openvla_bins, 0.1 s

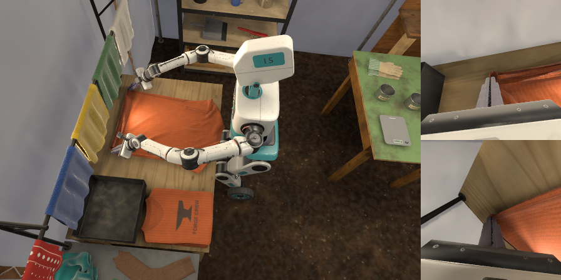R -502 -326 1767, -71 27 65, 41 91 8, 2. L -542 62 1582, -72 21 66, 14 -88 45, 3. Base. Camera 2304, 6 -45 -89

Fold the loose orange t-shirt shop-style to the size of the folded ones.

129 130 123 123 130 133 1 127 130 130 128 128 128 0 128 128 128
